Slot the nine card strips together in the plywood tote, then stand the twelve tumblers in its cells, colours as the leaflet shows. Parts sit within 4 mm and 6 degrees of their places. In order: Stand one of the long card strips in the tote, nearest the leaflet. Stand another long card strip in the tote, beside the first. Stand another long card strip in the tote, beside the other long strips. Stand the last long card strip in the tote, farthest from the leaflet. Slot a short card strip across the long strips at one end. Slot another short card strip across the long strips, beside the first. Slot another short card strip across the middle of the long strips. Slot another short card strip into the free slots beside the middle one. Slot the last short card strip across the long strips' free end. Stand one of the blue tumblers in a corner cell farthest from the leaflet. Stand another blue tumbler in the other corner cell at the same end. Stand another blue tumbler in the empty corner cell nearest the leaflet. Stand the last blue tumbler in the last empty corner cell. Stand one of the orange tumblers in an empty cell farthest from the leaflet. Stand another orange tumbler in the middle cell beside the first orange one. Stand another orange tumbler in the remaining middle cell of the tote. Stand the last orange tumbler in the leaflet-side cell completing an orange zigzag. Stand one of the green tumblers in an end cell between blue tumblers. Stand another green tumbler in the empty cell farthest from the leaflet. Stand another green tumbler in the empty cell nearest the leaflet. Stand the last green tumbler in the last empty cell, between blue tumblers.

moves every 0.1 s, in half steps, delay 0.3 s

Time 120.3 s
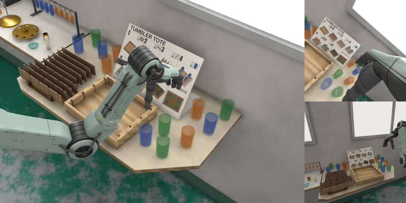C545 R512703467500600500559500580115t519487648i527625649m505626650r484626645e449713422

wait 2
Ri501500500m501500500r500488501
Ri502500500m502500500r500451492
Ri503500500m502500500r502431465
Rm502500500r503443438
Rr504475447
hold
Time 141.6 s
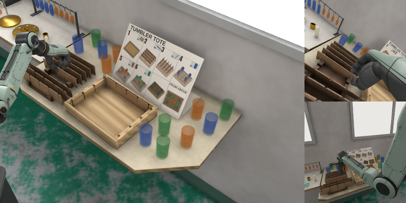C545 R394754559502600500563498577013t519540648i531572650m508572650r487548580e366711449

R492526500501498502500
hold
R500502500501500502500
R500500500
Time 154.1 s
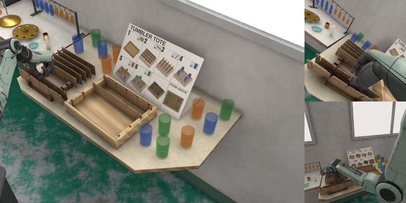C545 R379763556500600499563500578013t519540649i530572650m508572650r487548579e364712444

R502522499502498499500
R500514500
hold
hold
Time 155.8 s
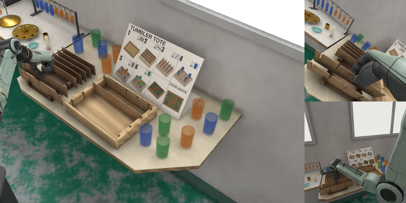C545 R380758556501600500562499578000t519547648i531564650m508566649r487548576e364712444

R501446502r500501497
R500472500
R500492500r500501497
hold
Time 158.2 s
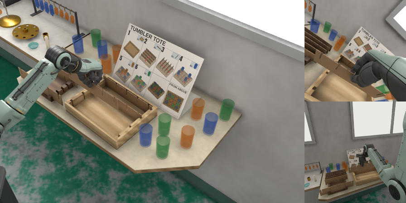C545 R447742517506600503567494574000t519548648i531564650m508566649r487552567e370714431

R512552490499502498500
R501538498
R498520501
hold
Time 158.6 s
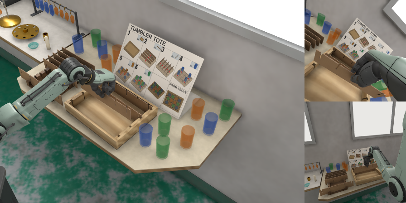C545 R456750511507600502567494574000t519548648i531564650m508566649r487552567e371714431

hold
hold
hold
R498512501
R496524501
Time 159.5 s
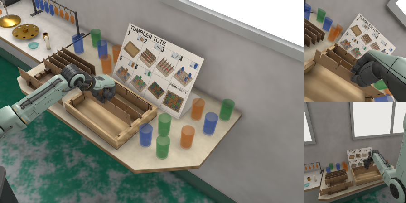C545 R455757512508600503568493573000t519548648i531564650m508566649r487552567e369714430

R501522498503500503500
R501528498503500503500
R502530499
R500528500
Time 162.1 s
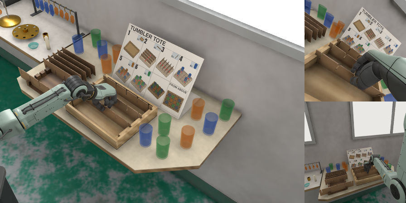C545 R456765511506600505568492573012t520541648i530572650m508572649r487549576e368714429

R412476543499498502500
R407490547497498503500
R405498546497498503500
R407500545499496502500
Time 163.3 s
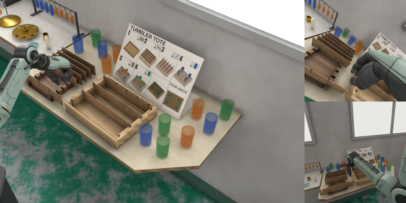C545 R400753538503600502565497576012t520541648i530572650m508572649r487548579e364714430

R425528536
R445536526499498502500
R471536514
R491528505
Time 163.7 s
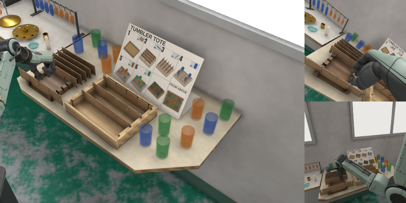C545 R380756547501600501564499577012t520541648i530572650m508572649r487548579e363713437

R500512500
R499502498501500502500
hold
R500500500
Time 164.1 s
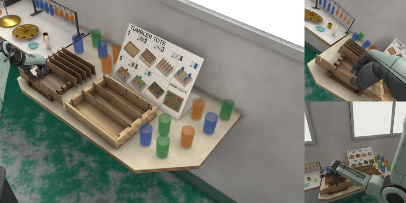C545 R374762550501600500563500578012t520541648i530572650m508572649r487548579e363713438

hold
hold
R502514499
R504526501500498500500
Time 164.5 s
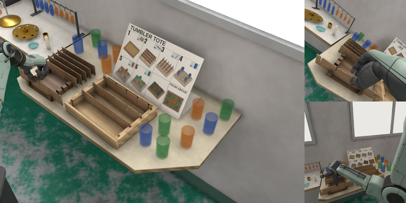C545 R374763550500600500563500578012t520541648i530572650m508572649r487548579e363713438

R504528499
R499522498
R499512498
R500504500
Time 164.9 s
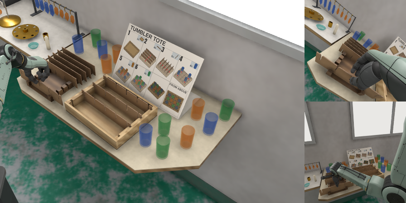C545 R375766550500600500562500578012t520541648i530572650m508572649r487548579e363713438

hold
hold
Rt500501500i500497499m500499500
Rt500504500i500494499m500496500
Ri500495500
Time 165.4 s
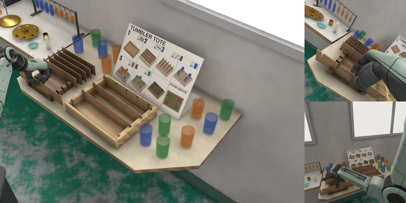C545 R375769550500600500562500578012t520541648i530572650m508572649r487548579e363713438

Rt500504500i500496500m500496500
Rt500504500i500496500m500496500
Rt500504500i500495500m500495500
Rt499500500i501500500m500498500
Rt500505498i499499499m500499499
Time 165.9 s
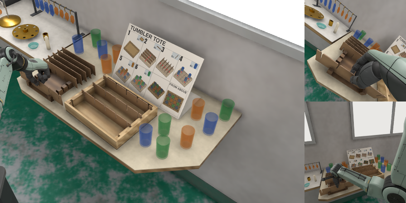C545 R375769550500600500562500578002t520545649i530566650m508567650r487548579e363713438

Rt501510496i499497498m500498498r500500497
Rt501513495i498494497m499496497r500500496
R500498500i499494498
R500486500t501511497m499495498r500500497
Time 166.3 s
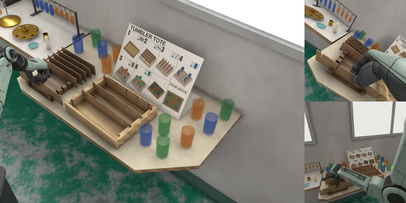C545 R375769550500600500562500578000t520546648i531565650m508565650r487548579e363713438

R500468500r500500497
R500448500r500500497
R500430500r500501497
R500420500r500501497
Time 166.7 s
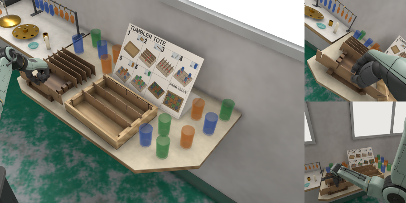C545 R375767550500600500563500578000t519547648i531565650m508565649r487548574e363713438

R500420500
R501432502r500501497
R501446502
R500470500
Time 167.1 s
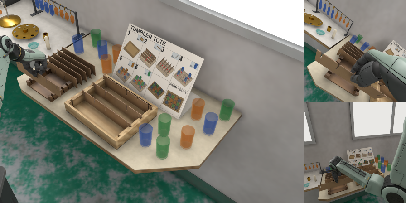C545 R375751550500600501563499578000t519548648i531565650m508565649r487549570e363713440

Rr500502499
hold
hold
R524500483
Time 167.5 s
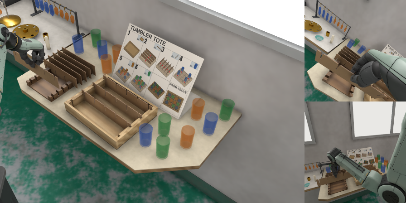C545 R375741550500600500563500578000t519548648i531565650m508565649r487550568e363713442

R550500465
R567500452501502498500
R574500444
R577500443499502498500
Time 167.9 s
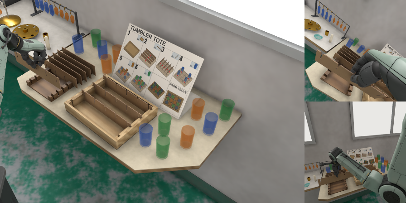C545 R380741546500600500562500578000t519548648i531565650m508565649r487552567e364713439

R578500445499502498500
R577500443499502498500
R577500443501502498500
R577500443501502496500
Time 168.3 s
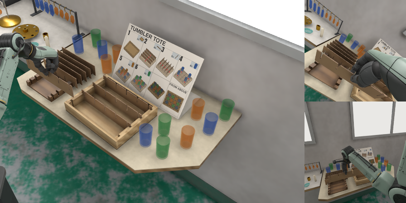C545 R397741534501600501563499577000t519548648i531565650m508565649r487552567e364714428

R579500442
R578500445499504498500
R578502445499504498500
R578500445499502496500
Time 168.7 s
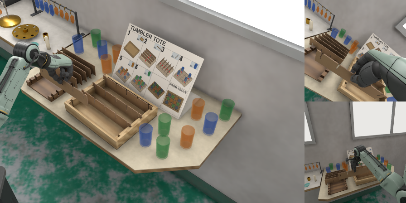C545 R415741521502600501564498577000t519548648i531565650m508565649r487552567e362714421

R577500443
R577504443501502496500
R575512448t502510496i498493497
R554534462499502498500
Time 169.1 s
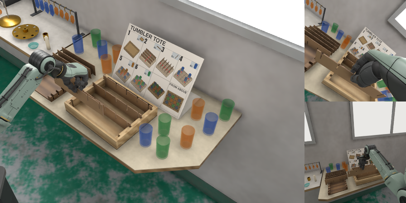C545 R432741508503600501565497576000t519548648i531565650m508565649r487552567e360714421

R531554479
R512552490
R499536498
R498520499
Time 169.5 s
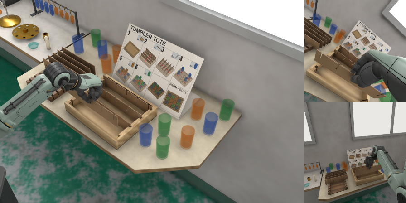C545 R445749499504600502566496575000t519547648i530564649m508565649r487552567e360714422

hold
hold
hold
hold
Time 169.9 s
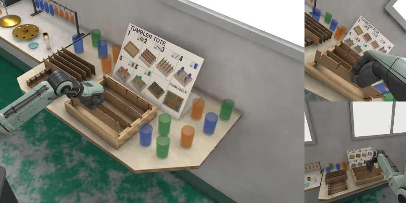C545 R445754499504600502566496575000t519547648i530564649m508565649r487552567e359714421

R499506502499502496500
R499512502
R498516501499502498500
R498514501
R498510501
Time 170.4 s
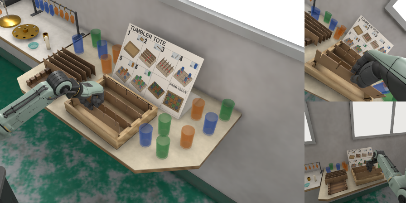C545 R445755499506600501567495574000t519547648i530564649m508565649r487552567e358714420

R499506502
R498508501502500499500
R501514498502500501500
R503522497503500503500
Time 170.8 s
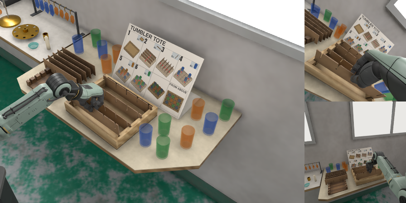C545 R444757499507600501567495574000t519547648i530564649m508565649r487552567e357714420

R502528499503500503500
R502530499
R502528499
R499524498
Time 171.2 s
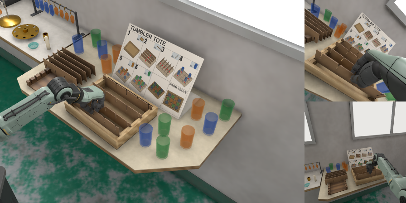C545 R445762499505600503567494574000t519547648i530564649m508565649r487552567e357714420

R499520498
R500512500
hold
hold
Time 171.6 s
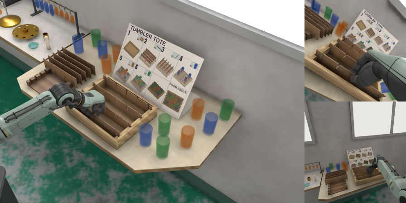C545 R445767499505600503567494574000t519547648i530564649m508565649r487552567e357714420

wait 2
Rt501505499i500497499m500497499
Rt500499500i500499500m500499500
Ri500501500m500501500
hold
Rt500500499i500502500m500502500
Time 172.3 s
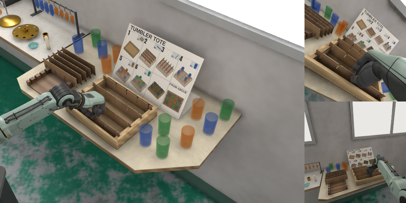C545 R445768499505600503567494574000t519546648i530564650m508565650r487552567e357714420

Rt500499500m500502500
Rt500496500i500504500m500504500
Rt500497500m500503500
Rt500498500i500504500m500503500r500498505
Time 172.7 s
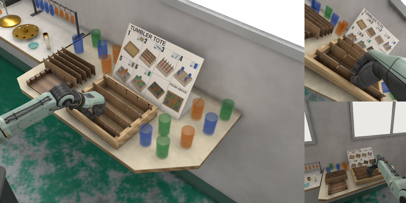C545 R445768499505600503567494574003t519545648i530566650m508567650r487552567e357714420

R500500500t500499500m500502500r500497508
R499482502r500497508
R498452507t500499501r500499506
R491436527501498502500i500501500r500500504
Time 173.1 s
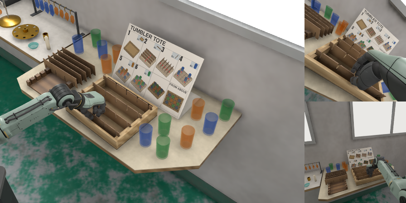C545 R445768499505600503567494574010t519542648i530571649m508571649r487550572e357714420

R481440559r500500503
R474456584
R469478598499498502500t501499500
R469492602
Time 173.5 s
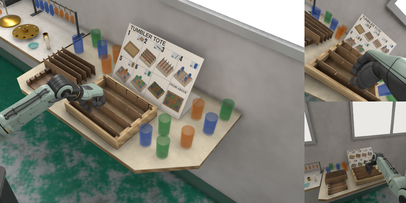C545 R443758503504600504567494574011t519541649i530571649m508571650r487549578e358714420

R468496600
R466498601501498502500
R466500601
R468500600501498502500
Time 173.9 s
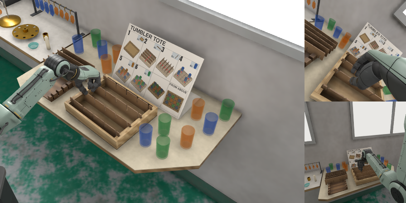C545 R436753528503600503566496575012t520540649i530572649m508571650r487548580e368714432

R468500600499498502500
R468498600
R468498600500498500500
R468498600
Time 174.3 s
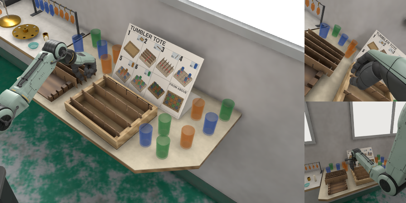C545 R429753550502600501565498576013t520540649i530572649m508571650r487548580e374711447

R468498600501498502500
R468502600
R470506600501498502500
R473512589
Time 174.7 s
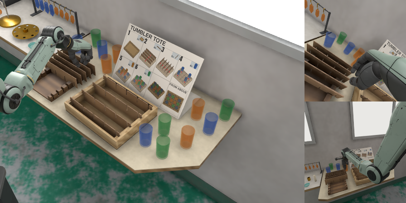C545 R422753570502600500565499576013t520540649i530572649m508572650r487548580e377706461

R476522575502498501500
R481530559
R489534534502498499500
R497534513
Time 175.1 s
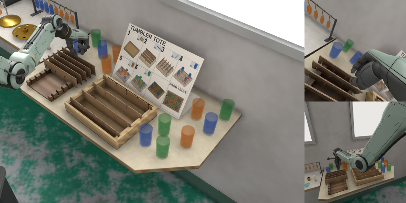C545 R416755591500600499564501577013t520540649i530572649m508572650r487548580e378696480

R501520502
R502504499
hold
hold
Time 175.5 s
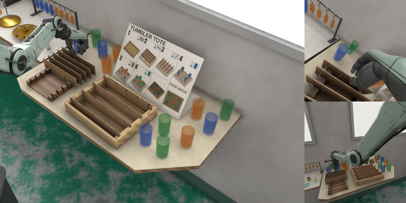C545 R413763598500600499563501578013t520540649i530572649m508572650r487548580e379689490

hold
R500514500
R501528502
R501530502
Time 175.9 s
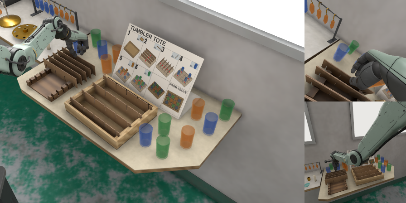C545 R413763598500600500563500578013t520540649i530572649m508572650r487548580e379689490

R500522500
R499512498
hold
hold
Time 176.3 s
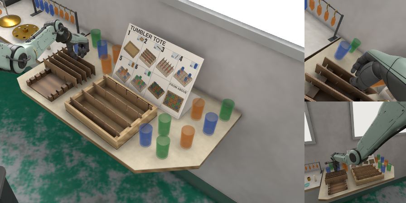C545 R414768599500600500563500578013t520540649i530572649m508572650r487548580e379688492

Rt500502500m500499500
Rt500505500i501497500m500496500
Rt500505500
Rt500505500i500496500m500496500
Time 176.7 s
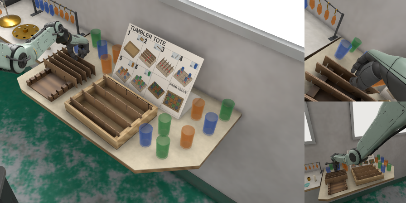C545 R414769598500600500563500578013t520540649i530572649m508572650r487548580e379688492

Rt500505500i500496500m500496500
Rt500505500i500496500m501496500
Rt499500500i500496500m501500500
Rt500502499i500499500m500499499
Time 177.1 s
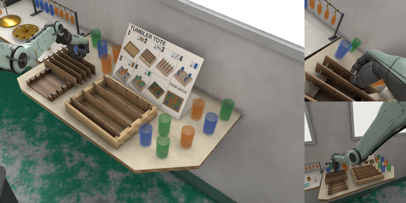C545 R414769598500600500563500578002t520546649i531567650m508567650r487548580e379688492

Rt500507497i499499499m499497498r500500499
Rt501512496i499497499m499495498r500500497
R500498500t501515495i498495498m499493497r500500496
R500486500t501513496r500500496
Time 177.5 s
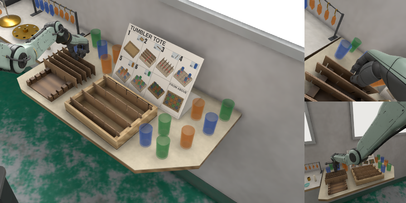C545 R414769598500600500563500578000t520547649i531566650m508566650r487548579e379688492

R500470500r500500497
R500448500r500500497
R500430500r500500497
R500420500i499494498r500501497
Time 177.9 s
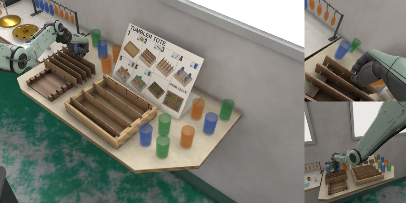C545 R414765599500600500563500578000t519548649i530566650m508566650r487549574e379689490

R500420500r500501497
R500432500
R500446500r500501497
R500470500
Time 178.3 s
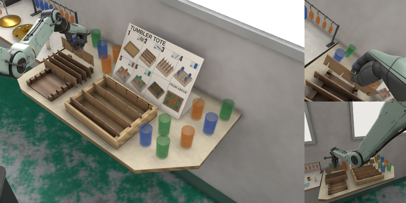C545 R414749598500600501563499578000t519548649i530566650m508565650r487549571e378691488

hold
Rr499502499
hold
R503500497
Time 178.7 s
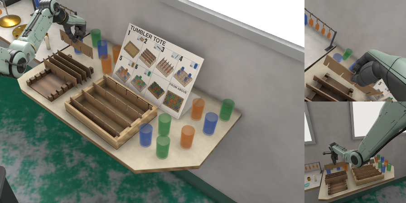C545 R414741598500600500563500578000t519548649i530566650m508565650r487551568e378690488

R516500477500510500500
R534500451502522499500
R548500433502528499500
R555500422500532500500
R556500420499536498500
